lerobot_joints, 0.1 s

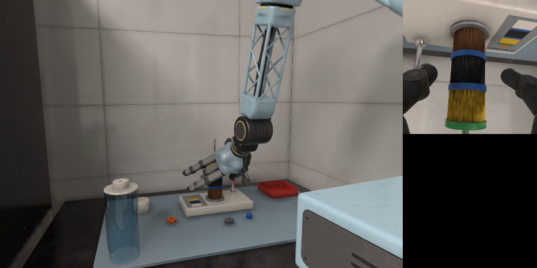R joints -1 43 1 121 0 -30 -91, 797 28 134, 72 3 -69, -4 100 0, 81, tips 0 -54 176, 30 125 157, 0 51 178, -30 123 159. Torso joints 605. Camera -33 414 415, 93 -35 -13, -36 -93 -1
{"j1.pos": -1.3, "j2.pos": 43.2, "j3.pos": 0.9, "j4.pos": 121.2, "j5.pos": 0.1, "j6.pos": -30.4, "j7.pos": -90.9, "grip.pos": 53, "thumb_x.pos": 0.0, "thumb_y.pos": -53.6, "thumb_z.pos": 175.9, "index_x.pos": 30.3, "index_y.pos": 124.7, "index_z.pos": 157.1, "middle_x.pos": 0.0, "middle_y.pos": 50.6, "middle_z.pos": 178.0, "ring_x.pos": -30.3, "ring_y.pos": 122.9, "ring_z.pos": 158.6, "t1.pos": 604.6}

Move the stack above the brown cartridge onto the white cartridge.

{"j1.pos": -1.7, "j2.pos": 45.2, "j3.pos": 0.5, "j4.pos": 119.0, "j5.pos": 0.7, "j6.pos": -30.1, "j7.pos": -90.8, "grip.pos": 42, "thumb_x.pos": 0.0, "thumb_y.pos": -43.6, "thumb_z.pos": 175.9, "index_x.pos": 30.3, "index_y.pos": 124.6, "index_z.pos": 157.3, "middle_x.pos": 0.0, "middle_y.pos": 40.6, "middle_z.pos": 178.0, "ring_x.pos": -30.3, "ring_y.pos": 124.5, "ring_z.pos": 157.1, "t1.pos": 604.5}
